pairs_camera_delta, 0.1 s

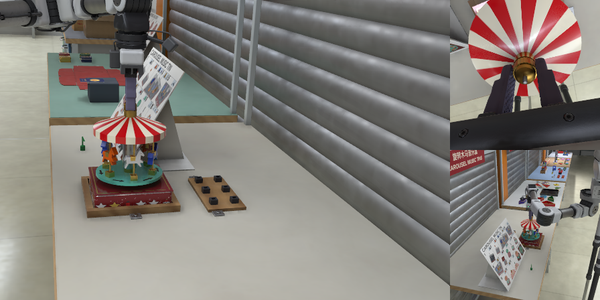R -207 -103 1178, -7 95 31, 20 32 -93, 26. Base. Camera 509, 7 -95 -31

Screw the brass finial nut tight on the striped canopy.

position x=+0 y=+0 z=+0 grip=+9
